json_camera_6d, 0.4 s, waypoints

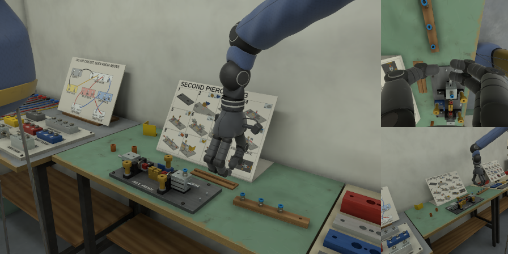R 103 120 874, -3 94 34, -66 23 -71, 20, tips 0 -22 159, 15 20 160, -15 20 160. Base. Camera 521, 2 -94 -34
{"arm": {"position": [0.103, 0.120, 0.874], "rotation": [0.751, 0.243, -0.614, -0.660, 0.233, -0.714], "gripper": 0.020, "thumb": [0.000, -0.022, 0.159], "index": [0.015, 0.020, 0.160], "middle": [-0.015, 0.020, 0.160]}, "base": [0.000, 0.000, 0.000]}

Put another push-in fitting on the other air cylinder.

{"arm": {"position": [0.228, 0.153, 0.842], "rotation": [0.757, 0.237, -0.609, -0.653, 0.239, -0.719], "gripper": 0.020, "thumb": [0.000, -0.022, 0.159], "index": [0.015, 0.021, 0.160], "middle": [-0.015, 0.021, 0.160]}, "base": [0.000, 0.000, 0.000]}
